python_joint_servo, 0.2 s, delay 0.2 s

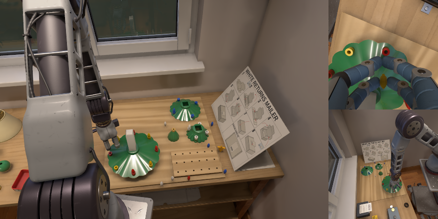R joints -16 48 132 -7 0 -14, 564 106 136, 0 0 -100, 81 59 0, 0, tips 19 -8 146, 18 5 146, -18 12 147, -18 -12 147. Torso joints 546. Base. Camera 68 -199 908, 68 10 -73, 12 -99 -2
arm.servo_j([-0.281, 0.831, 2.305, -0.114, 0.007, -0.236])
arm.gripper.move(0.000)
arm.move_thumb(0.019, -0.008, 0.146)
arm.move_index(0.018, 0.005, 0.146)
arm.move_middle(-0.018, 0.012, 0.147)
arm.move_ring(-0.018, -0.012, 0.147)
torso.move(0.546)
base.move(0.000, 0.000, 0.000)

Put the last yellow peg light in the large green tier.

arm.servo_j([-0.297, 0.832, 2.369, 0.101, -0.060, -0.499])
arm.move_thumb(0.019, -0.005, 0.145)
arm.move_index(0.018, 0.000, 0.144)
arm.move_middle(-0.018, 0.005, 0.144)
arm.move_ring(-0.018, -0.005, 0.144)
